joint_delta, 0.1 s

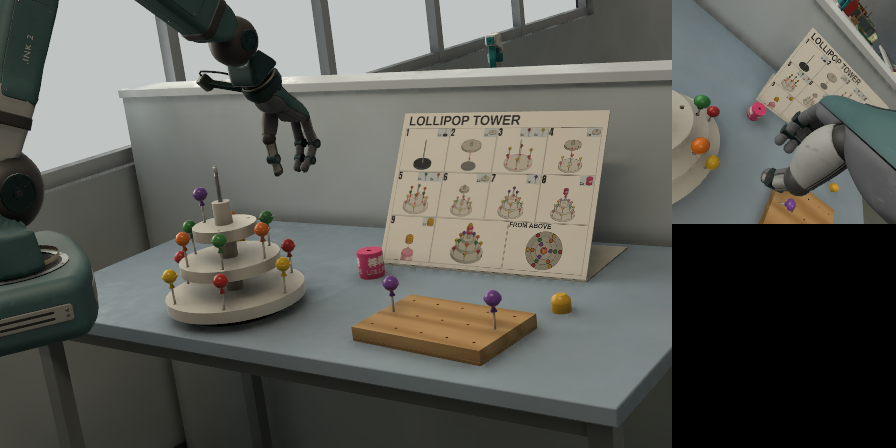R joints -26 16 113 20 0, 521 239 264, -9 -4 -99, 90 43 -10, 33, tips 15 23 124, 22 71 126, 4 71 125. Torso joints 657. Base. Camera 30 -1349 598, 32 91 -26, 92 -36 -13

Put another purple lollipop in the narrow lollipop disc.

R559553487473492501t500500500i500501500 B500500500
